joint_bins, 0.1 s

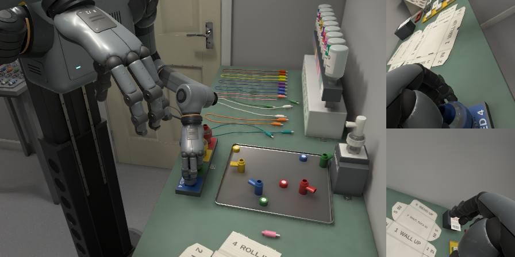R joints 60 98 -34 132 85 -77 56, 514 -255 507, 0 0 -100, 100 0 0, 96, tips 17 -13 122, 29 106 123, 6 107 125, -18 107 121. L joints -26 22 -14 121 -142 60 142, 330 88 74, -1 -2 -100, -67 74 -1, 40, tips 17 -17 124, 26 -74 125, 6 -74 125, -14 -43 56. Torso joints 829. Base. Camera 851 -530 729, -53 66 -53, 79 61 -4

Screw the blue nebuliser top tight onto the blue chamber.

127 130 129 129 129 129 128 255 128 128 128 128 128 128 128 128 128 128 128 128 145 138 121 116 151 142 97 68 128 128 128 128 128 128 128 128 128 128 128 128 128 128 128 128
